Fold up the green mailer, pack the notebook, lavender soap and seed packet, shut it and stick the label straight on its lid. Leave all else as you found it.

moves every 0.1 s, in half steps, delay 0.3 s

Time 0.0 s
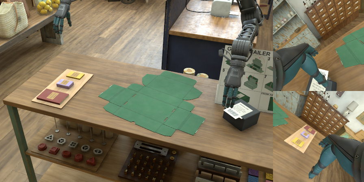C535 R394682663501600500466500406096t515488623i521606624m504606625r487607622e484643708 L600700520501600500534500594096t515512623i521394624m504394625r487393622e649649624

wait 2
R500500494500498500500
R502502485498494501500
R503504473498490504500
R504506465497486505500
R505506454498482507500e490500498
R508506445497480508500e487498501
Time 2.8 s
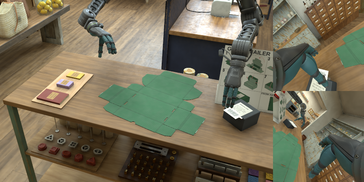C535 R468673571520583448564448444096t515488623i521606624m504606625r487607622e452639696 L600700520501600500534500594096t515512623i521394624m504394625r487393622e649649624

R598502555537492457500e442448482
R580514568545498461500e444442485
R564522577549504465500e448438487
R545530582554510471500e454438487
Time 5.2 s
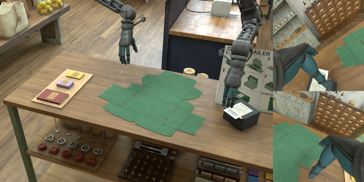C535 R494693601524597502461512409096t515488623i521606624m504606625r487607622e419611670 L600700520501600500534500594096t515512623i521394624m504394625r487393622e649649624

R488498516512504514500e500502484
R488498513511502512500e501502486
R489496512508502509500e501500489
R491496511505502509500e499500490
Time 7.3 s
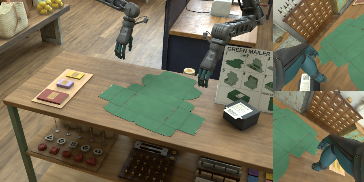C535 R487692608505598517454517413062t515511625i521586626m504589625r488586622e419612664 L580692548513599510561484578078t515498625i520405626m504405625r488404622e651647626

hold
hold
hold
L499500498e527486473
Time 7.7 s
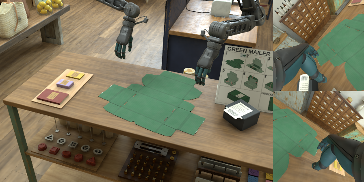C535 R487692608505598517454517413059t515511625i521585626m504586625r488586622e419612664 L578691550514598511562483577083t515502625i521404625m504404625r488404622e651647626

Le553468445
Le560458435
Le554454434
L500500500e547452435
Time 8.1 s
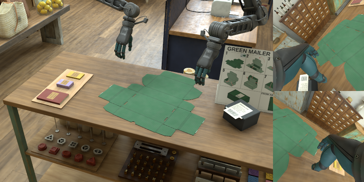C535 R487692608505598517454517413062t515509625i521585626m504586625r488586622e419612664 L578691550514598511562483577083t515502625i521404625m504404625r488404622e653646624

L502498499e541452435
Le534450436
Le527450439
Le521452442
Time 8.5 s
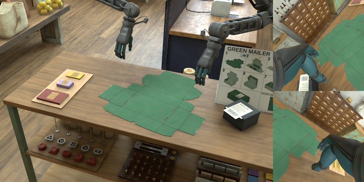C535 R487692608505598517454517413062t515509625i521585626m504586625r488586622e419612664 L578691550514598511562483576083t515502625i521404625m504404625r488404622e665637610

Le516454446
Le512456450
Le507458454
L500500497e506462458
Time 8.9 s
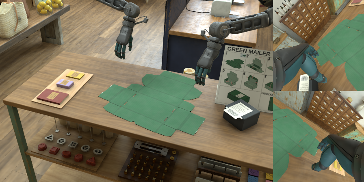C535 R487692608505598517454517413062t515509625i521585626m504586625r488586622e419612664 L578691550514598511562483576083t515502625i521404625m504404625r488404622e671626597

Le503464460
Le501468465
Le499470469
Le498470470
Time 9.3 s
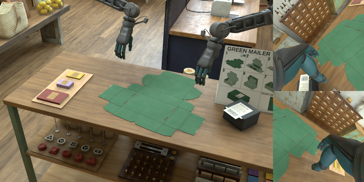C535 R487692608505598517454517413062t515509625i521585626m504586625r488586622e419612664 L578691550514598511562483576083t515502625i521404625m504404625r488404622e673617587

Le496472471
Le496474474
Le495476476
Le495474476
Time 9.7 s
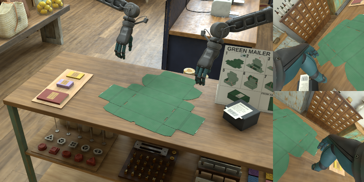C535 R487692608505598517454517413062t515509625i521585626m504586625r488586622e419612664 L578691550514598511562483576083t515502625i521404625m504404625r488404622e673610579

Le495474476
hold
Le498492491
hold
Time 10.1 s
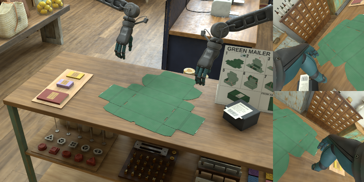C535 R487692608505598517454517413062t515509625i521585626m504586625r488586622e419612664 L578691550513598511562483576083t515502625i521404625m504404625r488404622e672605574

hold
hold
hold
B499500502
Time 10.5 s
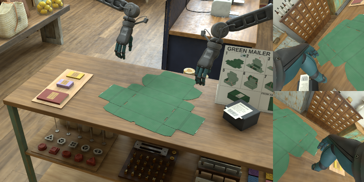C535 R487692608505598517454517413062t515509625i521585626m504586625r488586622e419612664 L578691550513598511562483576083t515502625i521404625m504404625r488404622e671603571

B497500507
B497500509
hold
hold
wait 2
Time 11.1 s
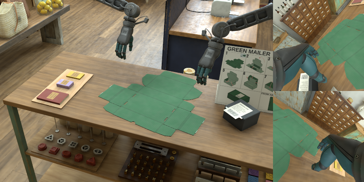C535 R488692608505598517455517412062t515509625i521585626m504586625r488586622e419612663 L580691551513598512561483577083t515502625i521404625m504404625r488404622e672603574

hold
R500506500 L500506500
R500518500e500518500 L500518500e500518500
R500532500e500534500 L500532500e500534500
R500544500e500544500 L500544500e500544500
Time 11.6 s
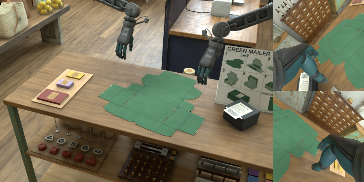C535 R488692607505598517455517412062t515509625i521585626m504586625r488586622e419612662 L580691551513598512561483577083t515502625i521404625m504404625r488404622e672603574

R500550500e502546499 L500550500e497546500
R500550500e502546499 L500550500e497546500
R500546500e500544500 L500546500e500544500
R500544500e500544500 L500542500e500542500
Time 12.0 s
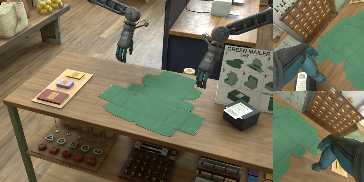C535 R488699607505598517455517412062t515509625i521585626m504586625r488586622e419618662 L580698551513598512561483577083t515502625i521404625m504404625r488404622e672609574

R501542502e500542500 L500542500e500542500
R501540502e500540500 L500540500e501540502
R500536500e500538500 L500538500e501538502
R500532500e498536501 L500532500e503536500
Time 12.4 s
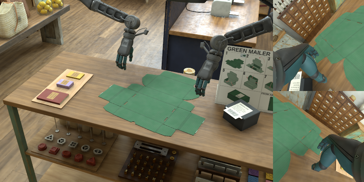C535 R488709607505598517455517412062t515509625i521585626m504586625r488586622e419628662 L580708551513598512561483577083t515502625i521404625m504404625r488404622e672619574

R500520500e498530501 L500520500e503526500
hold
hold
hold
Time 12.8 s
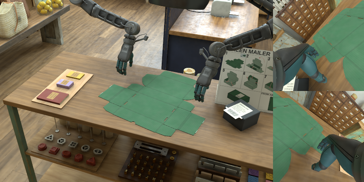C535 R488717608505598517455517412062t515509625i521585626m504586625r488586622e419637662 L580717551513598512561483577083t515502625i521404625m504404625r488404622e672627574

hold
hold
R505534503 L503534503
R510564505 L504564505
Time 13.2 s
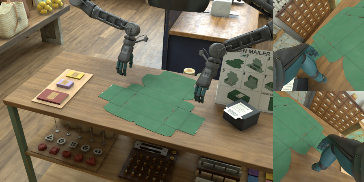C535 R488718608505598517455517412062t515509625i521585626m504586625r488586622e419638663 L580717551513598512561483577083t515502625i521404625m504404625r488404622e672629574

R510564505 L504564507
R505548503 L501548504
R502536499 L501538502
R502530499 L501530502
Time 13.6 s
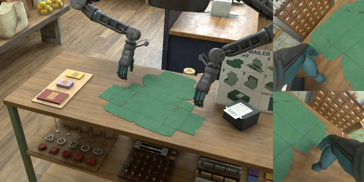C535 R489727608505598517455518412062t515509625i521585626m504586625r488586622e421642662 L581726552513598512561482577083t515502625i521404625m504404625r488404622e671632574

R500516500 L503518500
L500506500
hold
hold
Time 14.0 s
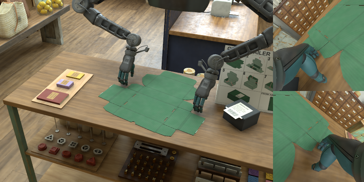C535 R490734608505598517455517412061t515509625i521585626m504586625r488586622e423646661 L581733552513598512561483577083t515502625i521404625m504404625r488404622e669636574

L500504500
L500508500m500499500
hold
L501508502m500498500
hold
Lm500497500
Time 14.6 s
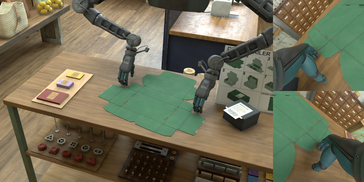C535 R490734608505599516455517412062t515509625i521585626m504586625r488586622e423646661 L581734552513599511561484577082t515502625i521405626m504405625r488404622e669636575

R500502500i501501500 L500508500
R499504490 L492508497i501498500
R499506480 L482508492i501497499m500497500
R492506475i501504500e500500482 L475508487i502494499
R483506475 L470508484i502492499
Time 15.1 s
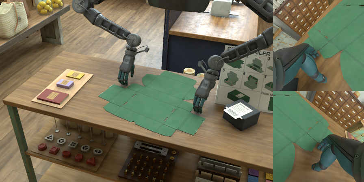C535 R490734608505599516455517412061t515509625i521584625m504586625r488586622e423646661 L580734552512599510561484578082t515502625i520407626m504405625r488404622e669636575

R473506476i501509500 L466506479
R463506476i501511500 L463506476i501492499
R459506477i500512500 L460508476i501491499
R456506477i500512500 L460508476e464512473
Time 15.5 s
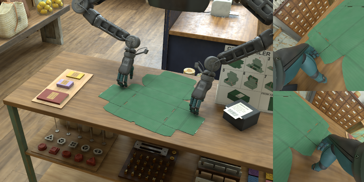C535 R488734603505599516456517412058t515509625i521579625m504585625r488586622e423646658 L575734549512599510561484578081t515502625i521408626m504404625r488404622e665639572

R457506479i499512500m500503501 L463508476503502497500e464510473
R459506477i499512499m500503500 L464508473i502493498
R459506477504504502500 L463508476i502493498m500499501
R457506479i499511500 L462508478
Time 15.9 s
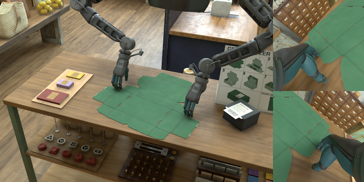C535 R481734598505599516456517412060t515509625i522583625m504584625r488586622e421642659 L567734543512599510561484577083t515502625i521404626m504403625r488404622e659642568

R457506479i499510500 L460506476
R457506479i499509500 L460506476i501497499
R457506479m500499500 L462506475m500493500
R459506480 L463506476502502499500i500501500m500492500
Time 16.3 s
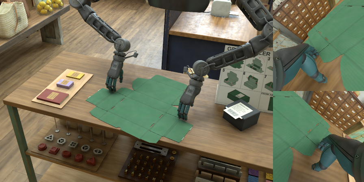C535 R474734592505599516455517412063t515509625i521586625m504587625r488586622e420640659 L560734538513599510562484577083t515502625i522400625m504408625r488404622e653645564

R459506480 L463506476m500491500
R462506480i499508500 L465506478i500502501m501491500
R474506488i499507500 L477506486
R487502498 L492502497i500500501m501492501
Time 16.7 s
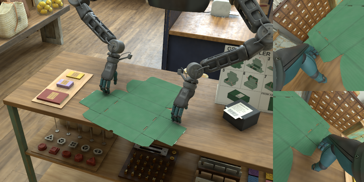C535 R466734588505599516455517412063t515509625i521587625m504586625r488586622e418637659 L552734532513599510562484577084t515502625i522400624m504407625r488404622e645647561

R497482505503502500500i500505500 L504482505m500494500
R497462503502502499500e491476502 L505462506503504500500i500501500m500495500
R499460474502502496500i501496500 L495460504501512502500m500502500
R498470443505500493500i501493500 L483474502498522501500m500505500
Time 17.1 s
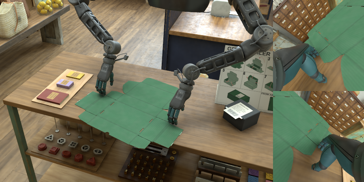C535 R462734585505598517454517413065t515509625i520591625m504586625r488586622e418636659 L548733530513599510562483577086t515502625i521402625m505401626r488404622e641648559

R497482415505500490500 L474490501497530503500m500506500e490486485
R495490400505500488500i500496500 L467498502497534505500
R497494394505500488500 L466500503497536505500
R496494395505500488500 L466500503498536504500
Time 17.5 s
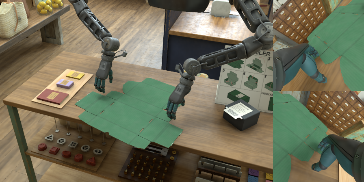C535 R462727578508598519455521413063t515509625i521588625m504586625r488586622e417633656 L547727531514599509571484569085t515502625i521404625m504402625r488404622e643645558

R496494395505500488500e525510425 L466502503498536504500
R496494395504500489500e531508423 L466500501498536507500
R496494395504500489500e536510423 L466502503498536507500
R497496396504500489500e543512422 L466502503497536505500
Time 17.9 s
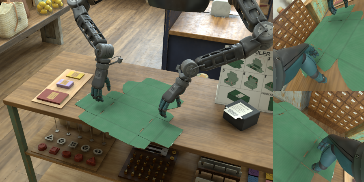C535 R461725555518596523457529414062t515509625i521585625m504586625r488586622e421637642 L539727532512599503587488547083t515502625i521404625m504404625r488404622e639643555

R496494395504500489500e551510418 L466502503497536505500
R494494396504502489500e559506416 L466500501497534505500
R495496400504502489500 L469500501498534504500
R495496409505500490500 L469500504498532504500
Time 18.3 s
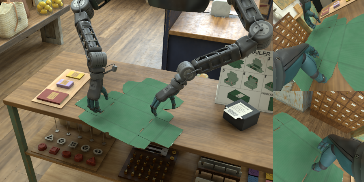C535 R461724533526593527460535415062t515509625i521585625m504586625r488586622e429639625 L531727532508600499597492522083t515502625i521404625m504404625r488404622e633640552

R496498437503500495500 L469502501497532505500
L469502501495534504500
R496502498 L466502503495536504500e462504496
L464502505497536505500e462508499
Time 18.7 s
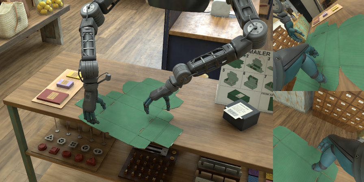C535 R461723512534589530463542417062t515509625i521585625m504586625r488586622e444640606 L524727533504600496600496497083t515502625i521404625m504404625r488404622e626638549

L467500502497536505500
L467502502497536505500
L466502503497536505500
L466502503498536504500
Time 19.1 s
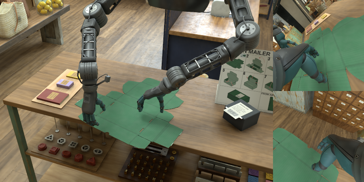C535 R461723511534589530463542417062t515509625i521585625m504586625r488586622e448640603 L517728533499600493596499471083t515502625i521404625m504404625r488404622e618639548

L477500501497526503500
L490502501498512501500
hold
hold
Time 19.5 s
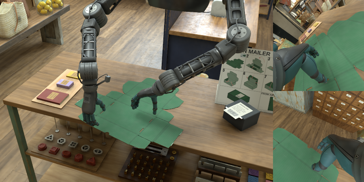C535 R460723511534589530463542417062t515509625i521585625m504586625r488586622e448640603 L510728534493600493585502447083t515502625i521404625m504404625r488404622e609644550

R501522492 L503520497
R504544483 L506540495
R508552491 L509540498
R506548500 L504528499
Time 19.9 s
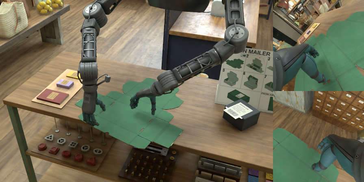C535 R460723510534589530463542417062t515509625i521585625m504586625r488586622e448640603 L509728534493599492583502444083t515502625i521404625m504404625r488404622e607644550

R505538512 L497522500
R510524518 L500524500e488504505
R513512521 L504524502t498497500
R515506524 Lt497495501
